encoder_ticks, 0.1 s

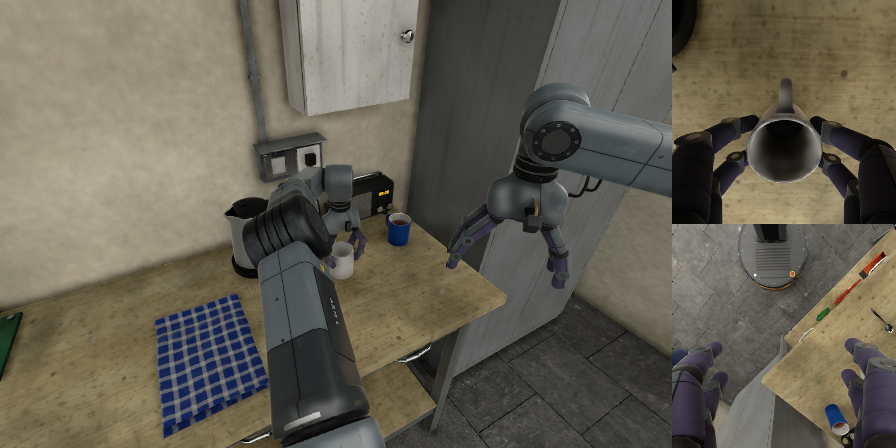R joints 120 19 -88 97 119 -98 -9, 529 82 338, 0 0 -100, 0 100 0, 151, tips 22 -87 176, 22 87 176, -22 87 176, -22 -87 176. L joints -67 147 17 44 -30 71 -59, 765 466 72, -1 -1 -100, 71 -70 0, 61, tips 22 40 176, 22 -40 176, -22 -39 175, -22 40 176. Torso joints 650. Camera 3 223 748, 78 26 -57, 31 -95 -2
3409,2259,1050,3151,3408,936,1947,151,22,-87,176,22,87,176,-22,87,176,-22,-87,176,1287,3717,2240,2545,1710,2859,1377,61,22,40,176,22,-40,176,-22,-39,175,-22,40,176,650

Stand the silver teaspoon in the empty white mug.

3409,2260,1050,3152,3408,937,1947,151,22,-87,176,22,87,176,-22,87,176,-22,-87,176,1291,3716,2240,2550,1707,2856,1379,46,22,36,175,22,-33,175,-22,-33,174,-22,33,175,650
